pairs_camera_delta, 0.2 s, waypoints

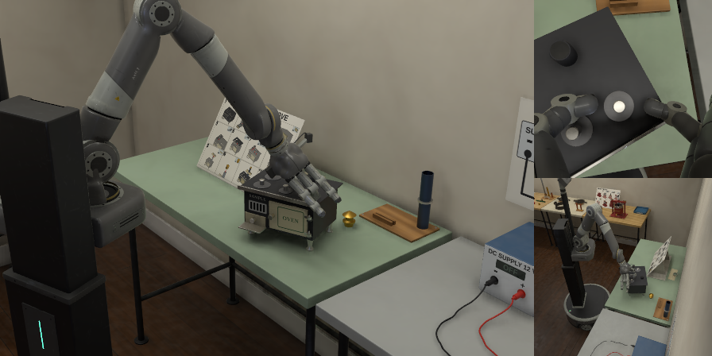R 115 41 2073, 47 69 56, 48 33 -81, 57, tips 0 -44 161, 30 117 164, 0 36 161, -30 122 160. Base. Camera 1057, 0 -91 -41

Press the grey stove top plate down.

position x=+2 y=-16 z=-4 rotation rx=-0.2 ry=-0.1 rz=-0.1 grip=-1 thumb thumb_x=+0 thumb_y=+1 thumb_z=+0 index index_x=+0 index_y=+7 index_z=-6 middle middle_x=+0 middle_y=+0 middle_z=+0 ring ring_x=+0 ring_y=+2 ring_z=-2 | base forward=+0 left=+0 turn_left=+0.0
